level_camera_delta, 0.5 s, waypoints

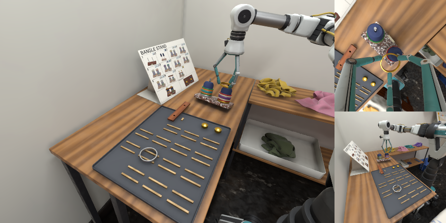R 298 345 759, 0 100 0, 94 0 -35, 57, tips 0 -34 199, 28 16 199, -34 18 199. Camera 485, 1 56 83, 100 -1 0

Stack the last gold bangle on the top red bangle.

R500541499509500484486t499507499i492497498m516493497
